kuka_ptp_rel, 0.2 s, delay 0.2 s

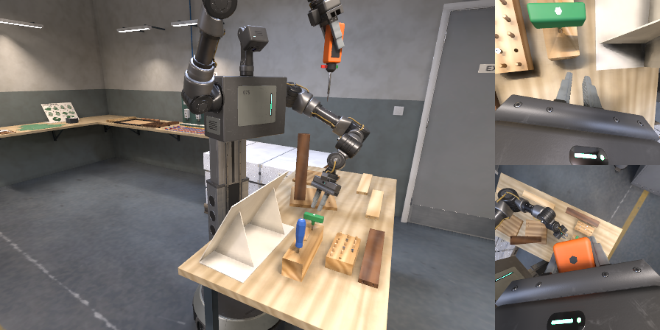R joints 147 7 -111 66 -69 57 101, 540 -37 734, 20 38 -90, 88 -47 0, 42. L joints 58 30 -78 104 -71 -15 -110, 428 93 124, -7 -40 -91, -99 -8 12, 21. Torso joints 877. Base. Camera 1084 -772 636, -76 57 -30, 60 80 1

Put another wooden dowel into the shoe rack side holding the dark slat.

R: PTP_REL {A1 0.11, A2 -0.21, A3 -0.15, A4 -0.28, A5 -0.05, A6 0.23, A7 -0.11}
R: GRIP(31.8)
L: PTP_REL {A1 4.11, A2 -6.67, A3 -6.07, A4 -11.16, A5 -0.42, A6 1.55, A7 -2.02}
SET_torso({t1 -0.8})
